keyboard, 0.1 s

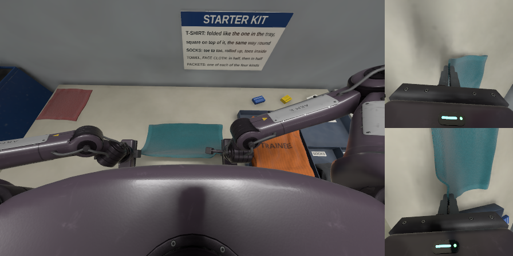R 147 601 169, -2 97 26, 0 -26 97, 3. L -258 602 165, -1 97 26, 0 -26 97, 3. Base. Head 0 63. Camera 713, 0 89 45, 100 0 0

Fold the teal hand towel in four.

R> f3 s2 x3 L> f3 s2 x3
